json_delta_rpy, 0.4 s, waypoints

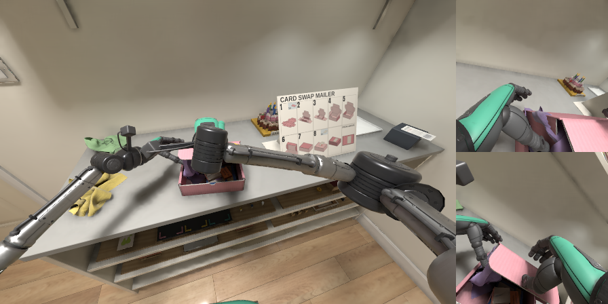R 519 19 205, 44 1 -90, 90 2 44, 39, tips 15 20 124, 21 75 125, 4 75 125, -12 75 122, -28 77 109. L 591 114 121, 14 -85 -51, -99 -16 0, 96, tips 15 12 123, 21 -106 124, 4 -106 125, -13 -107 122, -28 -104 102. Base. Head -6 33. Camera 149 -9 492, 75 -9 -66, -10 -99 1

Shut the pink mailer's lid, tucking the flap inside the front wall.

{"right": {"position": {"x": -0.3, "y": 0.0, "z": -24.6}, "rotation": {"roll": 0.1, "pitch": -1.8, "yaw": 0.0}, "grip": 0.45, "thumb": {"thumb_x": -0.6, "thumb_y": -3.0, "thumb_z": 0.6}, "index": {"index_x": 0.0, "index_y": 0.6, "index_z": 0.5}, "middle": {"middle_x": -0.2, "middle_y": -0.5, "middle_z": -0.2}, "ring": {"ring_x": 0.2, "ring_y": -0.1, "ring_z": -0.2}}, "left": {"position": {"x": 0.2, "y": -0.1, "z": -0.2}, "thumb": {"thumb_x": 0.4, "thumb_y": -1.6, "thumb_z": 0.0}, "index": {"index_x": -0.3, "index_y": 0.4, "index_z": -0.3}, "middle": {"middle_x": 0.0, "middle_y": -0.2, "middle_z": 0.0}, "little": {"little_x": 0.4, "little_y": 0.3, "little_z": -0.1}}, "head": {"pan": 0.1, "tilt": 0.0}}
